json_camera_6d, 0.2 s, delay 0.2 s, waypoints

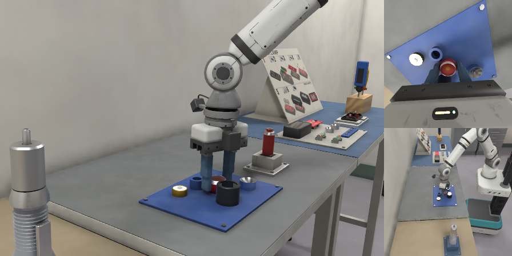R 50 110 828, -5 97 23, 80 -10 59, 43. Camera 1121, 4 -97 -23
{"arm": {"position": [0.050, 0.110, 0.828], "rotation": [-0.593, -0.209, 0.778, 0.804, -0.098, 0.586], "gripper": 0.043}}

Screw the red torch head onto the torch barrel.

{"arm": {"position": [0.052, 0.084, 0.823], "rotation": [-0.582, -0.212, 0.785, 0.812, -0.090, 0.577], "gripper": 0.033}}
